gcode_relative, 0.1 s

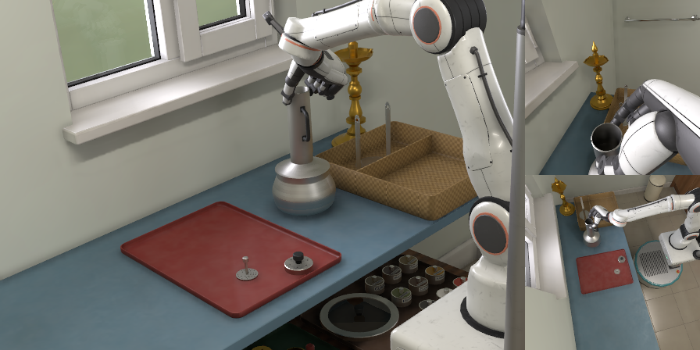R 778 -195 303, 60 -2 -80, -2 -100 0, 33, tips 21 29 177, 21 103 178, 9 64 89, -14 61 80, -31 60 72. Camera -629 1104 951, 70 -58 -41, -66 -75 -8

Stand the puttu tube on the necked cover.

G91 G1 X0.0 Y0.0 Z0.0 A0.0 B0.0 C0.0 S34.2
M100 (thumb) 0.9 -1.5 0.0
